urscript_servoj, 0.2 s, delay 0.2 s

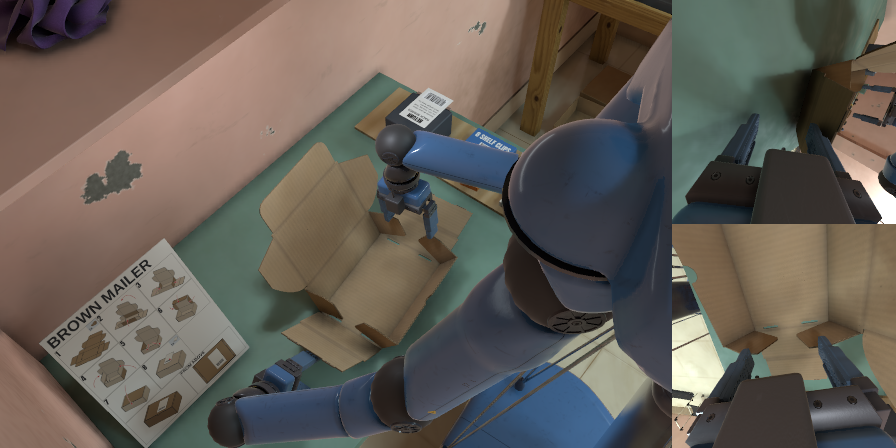R joints -17 10 85 2 -103 -74, 452 -90 100, -13 0 -99, 99 2 -13, 92. L joints 33 18 50 41 -98 -37, 444 278 50, 2 -77 -64, 1 -64 77, 68. Torso joints 814. Base. Camera 23 555 1195, 41 -41 -81, -80 -60 -10
servoj([-0.3027, 0.1805, 1.4841, 0.0380, -1.7900, -1.2855]) # right
rq_move(4) # right
servoj([0.5735, 0.3221, 0.8668, 0.7198, -1.7054, -0.6459]) # left
rq_move(70) # left
set_torso([0.814])
set_base([0.000, 0.000, 0.0000])

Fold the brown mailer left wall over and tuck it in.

servoj([-0.3135, 0.1308, 1.5033, 0.0196, -1.6956, -1.2812]) # right
rq_move(113) # right
servoj([0.5247, 0.2568, 1.0237, 0.7492, -1.7433, -0.5475]) # left
